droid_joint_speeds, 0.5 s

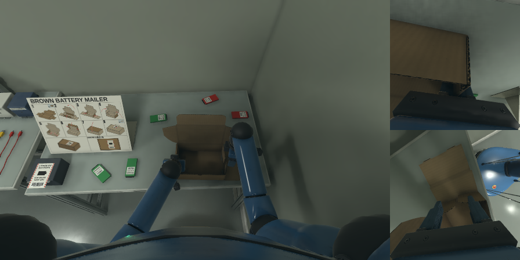R joints -8 4 99 -1 -102 -70, 461 -170 103, 2 -2 -100, -97 22 -2, 60. L joints -24 -8 93 -15 -56 29, 471 91 31, 53 0 -85, 2 100 1, 13. Torso joints 826. Base. Head 0 57. Camera 100 -1 898, 54 0 -84, 0 -100 0

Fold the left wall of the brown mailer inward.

[0.01, -0.02, -0.02, -0.04, 0.02, 0.66, 1.00, 0.47, -0.11, 0.10, 0.28, 0.10, -0.56, 0.90, 0.000, 0.000, 0.000, 0.000, 0.00, 0.00]
